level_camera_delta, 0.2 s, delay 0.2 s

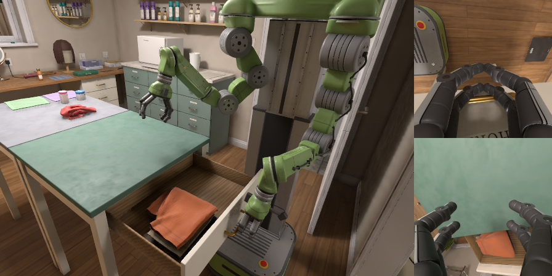R -212 360 904, -29 94 -17, 81 34 48, 80, tips 18 -48 146, 18 48 147, -18 48 146, -18 -48 147. L 168 625 548, -21 97 -7, -53 -18 -83, 0, tips 18 7 146, 18 -5 146, -18 -5 145, -18 8 145. Base. Camera 653, 2 45 89, 100 -5 0

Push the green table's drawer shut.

R499501501500500500499t500500500i500500500m500500500r500500500 L465500524500500500500t500498498i500504499m500504499r500497499 B500500500
